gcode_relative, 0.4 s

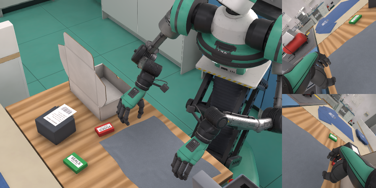R 474 -202 89, 0 1 -100, 94 -33 0, 44, tips 15 17 124, 21 77 125, 4 77 125, -12 77 122, -27 79 109. L 580 90 88, 0 -1 -100, -94 34 0, 44, tips 15 -17 124, 21 -77 125, 4 -77 125, -12 -77 122, -28 -79 109. Base. Camera 1397 463 1144, -64 -44 -63, -56 83 0

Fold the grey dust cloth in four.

T1 G91 G1 X0.4 Y0.1 Z-57.6 A0.0 B0.0 C0.0 S44.6
T2 G91 G1 X-0.1 Y-0.8 Z-57.6 A0.0 B0.0 C0.0 S45.1
